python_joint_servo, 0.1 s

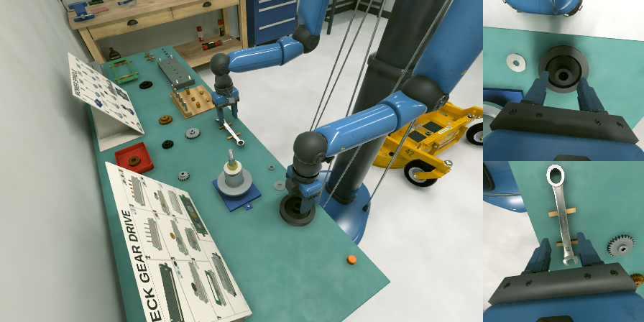R joints 10 -1 93 0 -92 79, 421 -279 77, 0 0 -100, 100 1 0, 50. L joints -6 -2 91 0 -90 0, 421 178 63, 0 0 -100, 11 99 0, 55. Torso joints 845. Base. Camera 720 439 673, -28 -60 -75, -87 49 -7
right.servo_j([0.183, -0.023, 1.631, -0.001, -1.612, 1.379])
right.gripper.move(0.050)
left.servo_j([-0.110, -0.029, 1.592, 0.001, -1.565, 0.002])
left.gripper.move(0.055)
torso.move(0.845)
base.move(0.000, 0.000, 0.000)

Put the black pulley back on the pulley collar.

left.servo_j([-0.110, -0.028, 1.586, 0.001, -1.560, 0.002])
